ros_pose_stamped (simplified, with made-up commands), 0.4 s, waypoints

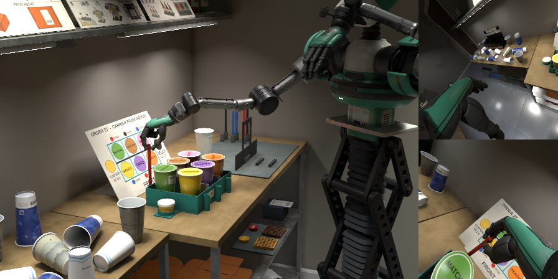R 684 -400 210, 18 -15 -97, 77 -59 23, 7, tips 16 43 121, 24 65 126, 6 65 127, -10 41 66, -21 39 59. L 413 179 530, 0 0 -100, -100 0 0, 96, tips 15 12 123, 21 -106 124, 4 -106 125, -13 -107 122, -28 -104 102. Base. Camera 1519 1323 754, -52 -82 -26, -84 54 -1
right_pose: {position: {x: 0.6838, y: -0.3997, z: 0.2105}, orientation: {x: 0.890, y: 0.441, z: 0.049, w: 0.107}}
right_gripper: {position: 0.0073}
right_thumb: {thumb_x: 0.0157, thumb_y: 0.0426, thumb_z: 0.1210}
right_index: {index_x: 0.0243, index_y: 0.0650, index_z: 0.1262}
right_middle: {middle_x: 0.0060, middle_y: 0.0647, middle_z: 0.1267}
right_ring: {ring_x: -0.0097, ring_y: 0.0405, ring_z: 0.0661}
right_little: {little_x: -0.0212, little_y: 0.0393, little_z: 0.0594}
left_pose: {position: {x: 0.4126, y: 0.1788, z: 0.5297}, orientation: {x: 0.707, y: -0.707, z: 0.000, w: 0.000}}
left_gripper: {position: 0.0960}
left_thumb: {thumb_x: 0.0151, thumb_y: 0.0120, thumb_z: 0.1231}
left_index: {index_x: 0.0211, index_y: -0.1057, index_z: 0.1242}
left_middle: {middle_x: 0.0040, middle_y: -0.1062, middle_z: 0.1253}
left_ring: {ring_x: -0.0125, ring_y: -0.1069, ring_z: 0.1215}
left_little: {little_x: -0.0281, little_y: -0.1044, little_z: 0.1022}
base: {forward: 0.0000, left: 0.0000, turn_left: 0.000}

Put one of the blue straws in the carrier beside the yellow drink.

right_pose: {position: {x: 0.6827, y: -0.3999, z: 0.2391}, orientation: {x: 0.890, y: 0.441, z: 0.049, w: 0.106}}
right_gripper: {position: 0.0270}
right_thumb: {thumb_x: 0.0147, thumb_y: 0.0272, thumb_z: 0.1236}
right_index: {index_x: 0.0243, index_y: 0.0696, index_z: 0.1252}
right_middle: {middle_x: 0.0060, middle_y: 0.0697, middle_z: 0.1257}
right_ring: {ring_x: -0.0097, ring_y: 0.0406, ring_z: 0.0661}
right_little: {little_x: -0.0210, little_y: 0.0393, little_z: 0.0594}
left_pose: {position: {x: 0.4121, y: 0.1785, z: 0.5301}, orientation: {x: 0.707, y: -0.707, z: 0.000, w: 0.000}}
base: {forward: 0.0001, left: 0.0000, turn_left: 0.001}
